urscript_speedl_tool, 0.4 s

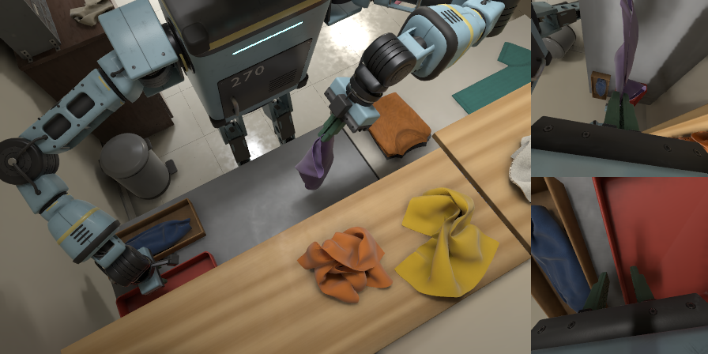R -361 961 90, 0 100 0, 48 0 -88, 36. L 99 660 365, -47 85 -25, 47 0 -88, 3. Base. Camera 1045, -5 93 37, 100 6 0

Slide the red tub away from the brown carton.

speedl(in_tool([0.000, 0.000, 0.000, 0.00, 0.00, 0.00]), a=5) # right
rq_move(172) # right
speedl(in_tool([0.000, 0.000, 0.000, 0.00, 0.00, 0.00]), a=5) # left
rq_move(246) # left
set_base([0.000, 0.000, 0.000])
